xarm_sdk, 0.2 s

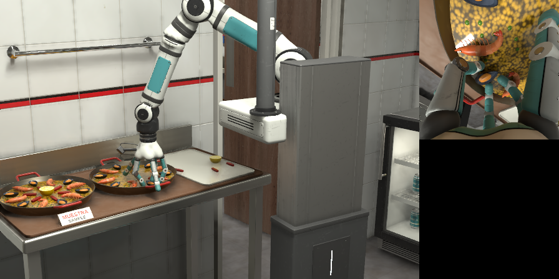R 411 356 42, 0 0 -100, 18 -98 0, 39, tips 0 -28 147, 107 -35 134, 15 21 147, -17 23 147, -105 -34 136. Base. Camera -1373 1090 705, 85 -46 -26, -48 -88 0
arm.set_servo_cartesian([410.7, 356.3, 42.4, 179.8, 0.1, 10.1])
arm.set_gripper_position(208)
arm.move_thumb(0.0, -27.6, 147.1)
arm.move_index(107.4, -35.1, 134.1)
arm.move_middle(15.5, 20.9, 146.7)
arm.move_ring(-16.7, 23.0, 147.2)
arm.move_little(-105.1, -34.1, 136.0)
base.move(0.0, 0.0, 0.0)

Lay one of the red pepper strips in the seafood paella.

arm.set_gripper_position(211)
arm.move_thumb(0.0, -27.2, 147.1)
arm.move_index(112.4, -36.1, 129.1)
arm.move_middle(15.9, 21.6, 146.7)
arm.move_ring(-16.5, 22.4, 147.2)
arm.move_little(-111.2, -35.8, 130.4)
